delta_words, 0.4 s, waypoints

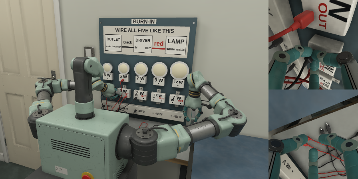R 327 449 958, 5 99 11, -95 8 -29, 24, tips 0 -20 147, 17 10 147, -17 10 147. L -101 408 1259, 54 51 67, -19 -70 69, 3, tips 0 5 141, 10 -4 144, -12 -5 145. Base. Camera 583, 1 28 96, 100 -2 0

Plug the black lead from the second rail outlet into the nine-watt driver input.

R left 31 down 13 away 16 tipaway 0 open 1t500500500i500501500m500501500 L right 0 tipaway 0 close 3t500499498i486507491m516507490 B500500499
